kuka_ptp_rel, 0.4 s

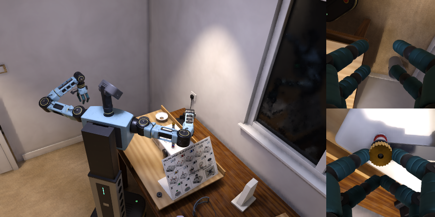R joints 93 100 -99 108 88 -85 -75, 357 -494 232, 0 0 -100, 11 99 0, 21, tips 18 -18 131, 19 19 131, -19 5 126, -19 -6 126. L joints 115 92 -88 125 -75 113 96, 331 371 400, 0 0 -100, 49 87 0, 28, tips 19 22 131, 19 -22 131, -19 -21 131, -19 21 131. Torso joints 759. Base. Camera -1129 -682 1607, 77 20 -60, 27 -96 3

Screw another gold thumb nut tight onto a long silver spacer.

R: PTP_REL {A1 2.91, A2 2.42, A3 -2.64, A4 -0.07, A5 -0.65, A6 -0.42, A7 44.55}
R: GRIP(5.8)
L: PTP_REL {A1 -0.16, A2 0.11, A3 -0.14, A4 0.13, A5 -0.17, A6 -0.24, A7 -0.05}
L: GRIP(27.9)
SET_torso({t1 1.6})
